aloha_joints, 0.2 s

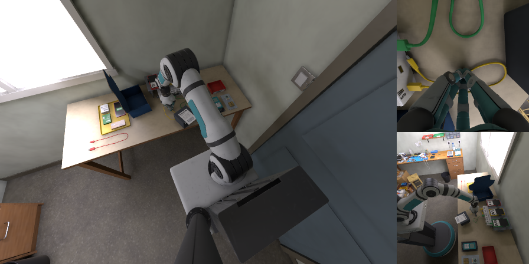R joints -6 55 83 0 41 -118, 668 69 874, 0 0 -100, -56 83 0, 1, tips 0 -9 150, 9 -3 151, 7 7 152, -3 6 150, -8 -3 151. Torso joints 766. Base. Camera 1 159 1692, 41 -21 -89, -44 -90 0
[-0.111, 0.960, 1.455, 0.003, 0.724, -2.052, 0.01, 0.000, -0.009, 0.150, 0.009, -0.003, 0.151, 0.007, 0.007, 0.152, -0.003, 0.006, 0.150, -0.008, -0.003, 0.151, 0.766, 0.000, 0.000, 0.000]

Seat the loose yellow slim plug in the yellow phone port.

[-0.111, 0.956, 1.457, 0.003, 0.726, -2.052, 0.00, 0.000, -0.009, 0.146, 0.005, -0.002, 0.147, 0.003, 0.004, 0.148, -0.003, 0.005, 0.147, -0.006, -0.002, 0.147, 0.766, 0.000, 0.000, 0.000]
